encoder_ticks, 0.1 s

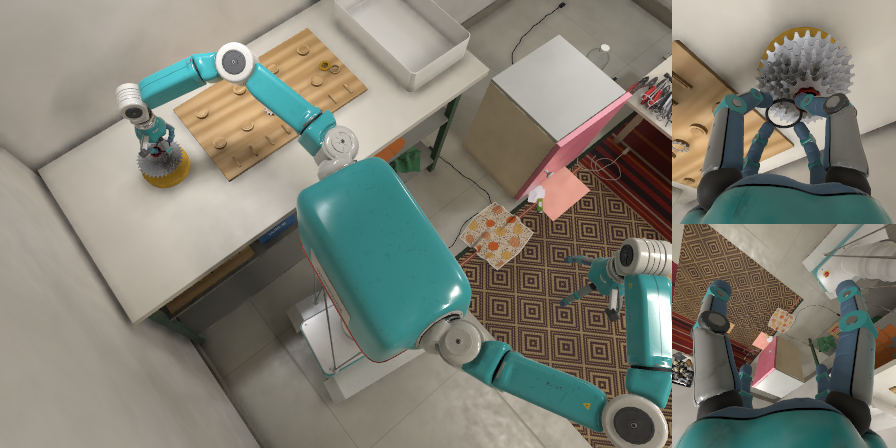R joints 113 84 -81 114 -60 98 145, 375 -305 283, 0 0 -100, 0 100 0, 126, tips 0 -73 123, 72 0 123, 0 72 123, -72 0 123. L joints 80 125 121 69 63 77 27, -337 634 126, 1 1 -100, -96 -29 -2, 38, tips 0 25 123, 25 0 123, 0 -26 123, -26 0 123. Torso joints 386. Base. Camera -237 -268 1332, 17 33 -93, 87 -49 -1
3331,3009,1127,3343,1367,3161,3693,126,0,-73,123,72,0,123,0,72,123,-72,0,123,2959,3473,3425,2833,2760,2924,2359,38,0,25,123,25,0,123,0,-26,123,-26,0,123,386,0,0,2048

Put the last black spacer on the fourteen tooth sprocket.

3331,3009,1127,3343,1366,3160,3693,126,0,-73,123,72,0,123,0,72,123,-72,0,123,2993,3534,3418,2748,2726,2918,2401,23,0,23,122,23,0,122,0,-23,122,-23,0,122,386,0,0,2048
